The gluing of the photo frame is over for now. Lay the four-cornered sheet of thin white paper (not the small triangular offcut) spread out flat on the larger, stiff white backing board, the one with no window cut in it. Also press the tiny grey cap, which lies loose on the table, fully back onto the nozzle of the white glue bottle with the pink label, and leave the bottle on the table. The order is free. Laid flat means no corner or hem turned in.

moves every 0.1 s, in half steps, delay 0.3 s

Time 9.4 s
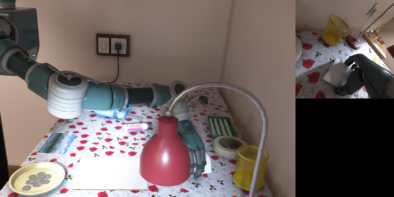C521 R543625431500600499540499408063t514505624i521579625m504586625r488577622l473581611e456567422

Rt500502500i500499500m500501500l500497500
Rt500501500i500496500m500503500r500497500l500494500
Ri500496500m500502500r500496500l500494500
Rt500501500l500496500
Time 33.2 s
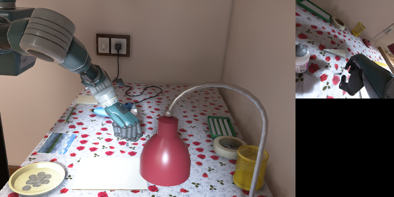C521 R494625462500600500588500452009t517530606i518564608m506543574r490540566l478539560e451531408

hold
hold
R498502502
R498504502
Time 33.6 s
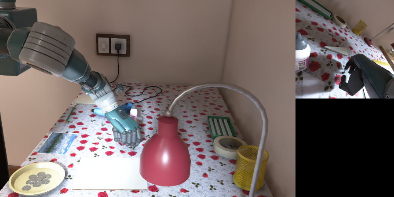C521 R494628462500600500588500452009t517530606i518564608m506543574r490540566l478539560e451535407

R498506502
R500506502
R500506502
R498506502
R498506502
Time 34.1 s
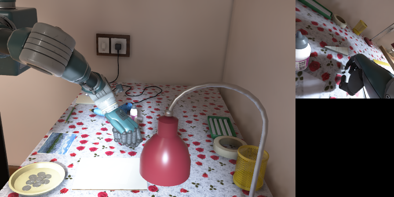C521 R493629462500600500588500452009t517530606i518564608m506543574r490540566l478539560e451536408

R498498502
hold
hold
hold
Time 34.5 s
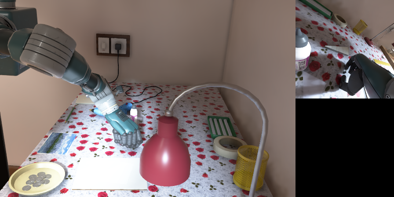C521 R494629462500600500588500452009t517530606i518564607m506543574r490540566l478539560e451536408

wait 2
R498498502t500504500i500496500
R498496502t500505500i500495500
Ri500495500
Ri500495500
Rt500501500i500495500
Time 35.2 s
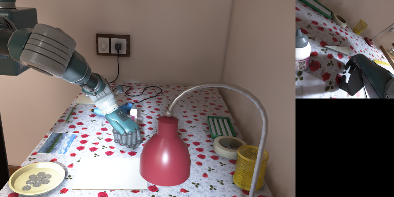C521 R494629462500600500588500452006t517532606i518562608m506543574r490540566l478539560e451536408

Rt500502500i500495500
Rt501502500i501495500
Rt500499500i500499499
Rt501501498i501497497m500500498r500500498l501500499
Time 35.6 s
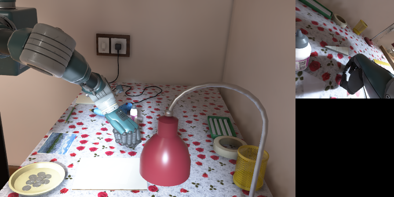C521 R494629462500600500588500452000t517535606i518556608m506543574r490540566l478539560e451536408

Rt501503498m500500497r500500497l501500497
Rt501504498i501496498m500500497r500500497
Rt500504499i500497499m500500497r500500497l501500497
Rm500500497r500500497
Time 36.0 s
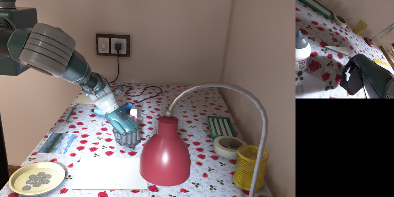C521 R494629462500600500588500452000t518535606i519554607m506543572r490540565l479539558e451536408

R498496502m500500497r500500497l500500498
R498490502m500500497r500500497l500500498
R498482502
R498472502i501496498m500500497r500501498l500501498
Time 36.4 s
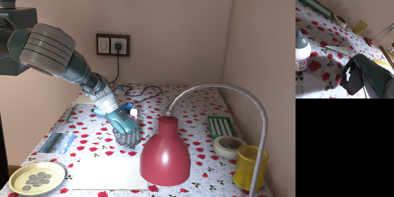C521 R494629462500600500588500452000t518536606i519554608m506543569r490540561l479539555e451536408

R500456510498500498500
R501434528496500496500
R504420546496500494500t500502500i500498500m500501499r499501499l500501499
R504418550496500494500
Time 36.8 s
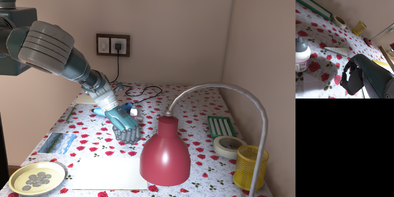C521 R493625463500600500588500452000t518538605i519552606m506543565r490541559l479540553e450533407

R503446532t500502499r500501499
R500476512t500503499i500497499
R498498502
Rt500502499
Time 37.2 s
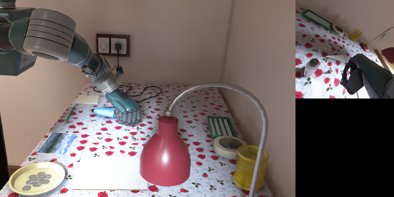C521 R495609471504600498587495452000t518539605i519551607m506544564r490542557l478541552e453526412

R498500502t500501500i500498500m500500501r500500501l500500501
R500502502500494500500t500499500i500501500m500500502r500500502
R500510504500486500500t500496500i499507500m500498504r500499504l500499502
R502520508500474502500t500492501i498512500m500499507l500499504
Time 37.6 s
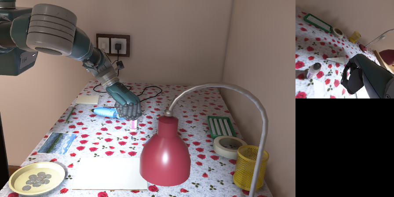C521 R495608471504600498587496452000t518539605i519550607m506544564r490542557l478541552e453526412

R504530510500464504500t500492502i498512500m500500504r500497504
R506532510500458502500t500494501m500500503r500498504
R506534512502456502500m500500502l500500502
R506534512502456502500t500499499m500500504
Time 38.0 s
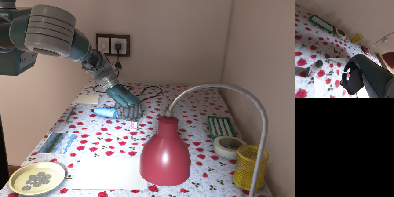C521 R495611472503600498593496463003t517533606i518560607m507543570r490541561l478540555e451527410

R506534512502456504500r500501502l501499503e485530479
R506528510500462502500e485530477
R504522508502468502500e485528479
R502516508502478500500e487524481
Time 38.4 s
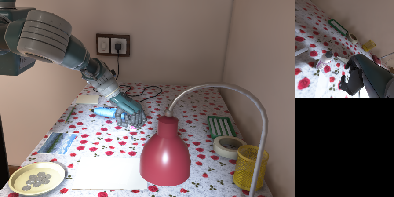C521 R497618474501600499600499493010t517529606i518565607m507543574r490539565l478540558e449531406

R500510506500486500500e490526488
hold
R500500502
hold
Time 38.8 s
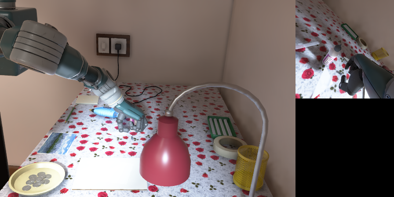C521 R498623475500600500599500514010t517529606i518565607m507543575r490540566l479539560e447536403

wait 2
R500510502
R500520502
R500524502
R500518502
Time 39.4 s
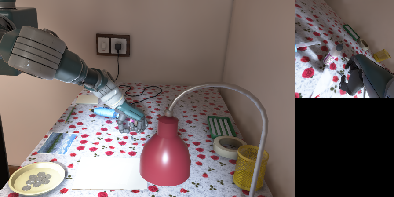C521 R498624475500600500599500514010t517529606i518565607m507543575r490540566l479539560e447537403

hold
hold
hold
R498500500
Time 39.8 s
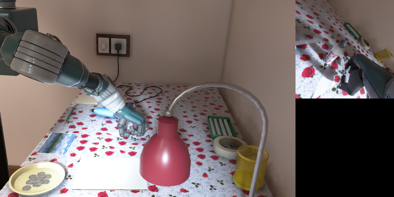C521 R498628475500600500599500514010t517529606i518565607m507543575r490540566l479539560e448540404

R498502500
R498506502
R500506502
R500506502
R498504502
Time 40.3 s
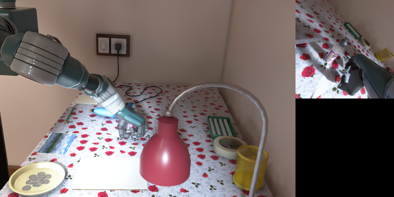C521 R498628475500600500599500514010t517529606i518565607m507543575r490540566l479539560e448540404

R498506502
R498506502
R498498502i500500501
hold
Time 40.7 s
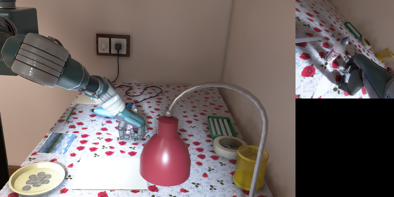C521 R498629475500600500599500514010t517529606i518565607m507543575r490540566l479539560e448541404

hold
hold
hold
hold
Rt500502500i500498500
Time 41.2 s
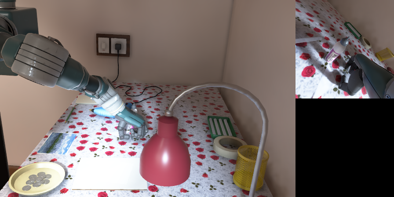C521 R498629475500600500599500514010t517529606i518565608m507543575r490540566l479539560e448541404

Rt500505500i500495500
hold
Ri500495500
Ri500495500
Rt500501500i500495500
Rt500502500i500495500
Rt500503500i500495500
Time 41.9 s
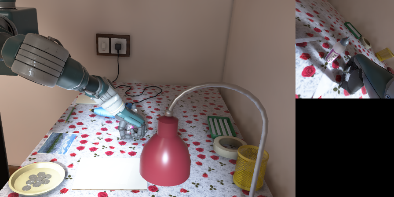C521 R498629475500600500599500514002t517534606i518559608m507543575r490540566l479539560e448541404

Rt500499500i500499500
Rt500501498i500498498m500500498r500500498l500500499
Rt501503498i501497498m500500497r500500497l500500497
Rt501504498m500500497l501500497
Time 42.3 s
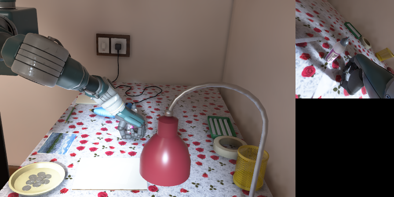C521 R498629475500600500599500514000t517535607i519554608m507543575r490540566l479539560e448541404

Rm500500497r500500497
Ri500497499m500500497r500500497l501501498
Rm500500497l500500498
R498502502i500496498m500500497r500500497l500500498
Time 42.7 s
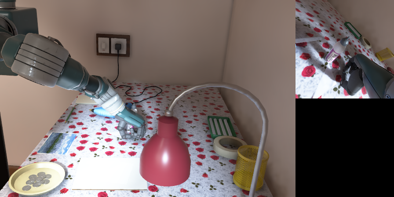C521 R498629475500600500599500514000t518535605i519554608m507543571r491540563l479539557e448541404

Rm500500497l500500498
hold
Rm500501498r499501499l500501499
hold
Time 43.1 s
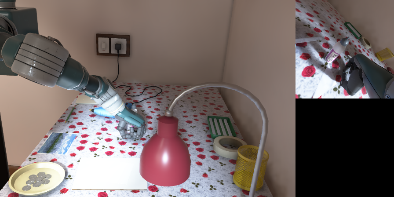C521 R498629475500600500599500514000t518535605i519554608m507543567r491540560l479539554e448541404

hold
R498494502r500501499l500501499
R498488500
R492482498
R482482493m500500499r500502499
